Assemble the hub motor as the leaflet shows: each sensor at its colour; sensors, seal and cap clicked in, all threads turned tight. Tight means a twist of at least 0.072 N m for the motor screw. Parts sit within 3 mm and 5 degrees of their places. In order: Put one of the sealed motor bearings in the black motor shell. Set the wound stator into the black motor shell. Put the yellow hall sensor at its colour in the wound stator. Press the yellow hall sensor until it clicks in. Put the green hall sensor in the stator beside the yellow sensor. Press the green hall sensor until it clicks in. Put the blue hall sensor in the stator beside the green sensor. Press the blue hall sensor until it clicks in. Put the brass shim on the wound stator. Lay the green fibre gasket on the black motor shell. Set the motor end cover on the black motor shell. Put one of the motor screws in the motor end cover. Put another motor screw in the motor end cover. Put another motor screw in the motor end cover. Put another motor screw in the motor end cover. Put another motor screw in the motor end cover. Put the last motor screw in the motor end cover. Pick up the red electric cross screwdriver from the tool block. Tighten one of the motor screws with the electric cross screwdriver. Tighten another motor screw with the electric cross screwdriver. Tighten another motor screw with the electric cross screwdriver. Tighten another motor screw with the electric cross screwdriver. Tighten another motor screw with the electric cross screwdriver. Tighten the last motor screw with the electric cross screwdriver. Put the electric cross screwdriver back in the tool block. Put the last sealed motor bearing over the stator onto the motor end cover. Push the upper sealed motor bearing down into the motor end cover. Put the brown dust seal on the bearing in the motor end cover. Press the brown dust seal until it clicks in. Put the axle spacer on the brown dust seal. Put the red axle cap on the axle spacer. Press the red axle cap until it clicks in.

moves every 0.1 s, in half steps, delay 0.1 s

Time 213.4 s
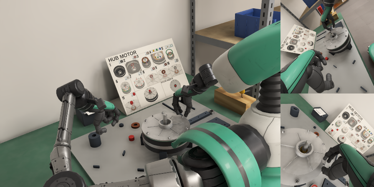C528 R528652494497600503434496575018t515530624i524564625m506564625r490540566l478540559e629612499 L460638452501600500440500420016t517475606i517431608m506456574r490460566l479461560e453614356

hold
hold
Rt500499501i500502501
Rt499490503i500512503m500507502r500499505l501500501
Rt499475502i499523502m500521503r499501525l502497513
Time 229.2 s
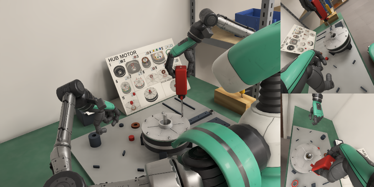C528 R527610493501600498400501496034t523522624i519573625m503571625r487568621l472582610e625601499 L460638452501600500440500420016t517475606i517431608m506456574r490460566l479461560e453614356

R503494500500472500500e494500501
R503492500500472500500t501541482i501473492
R503490500500470500500
R503488500500474500500t496539483r501498500
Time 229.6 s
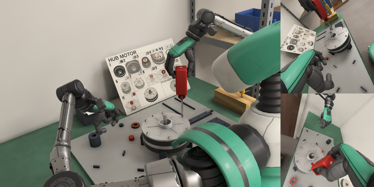C528 R528609494501600499403501474032t528524623i517574625m503569625r487565620l472582610e623602499 L460638452501600500440500420016t517475606i517431608m506456574r490460566l479461560e453614356

R503492500500486500500t494539483i503472491
hold
R501498498t492539483i502471491m502490496
hold
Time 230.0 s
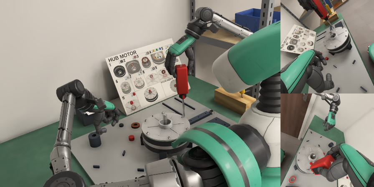C528 R528609494501600499405501468033t526524624i519574626m503570625r488566620l472582610e622602499 L460638452501600500440500420016t517475606i517431608m506456574r490460566l479461560e453614356

R500492497t491539483m501489496
R498478493
R492468481500508500500
R479468457500526500500t494540483i502472491
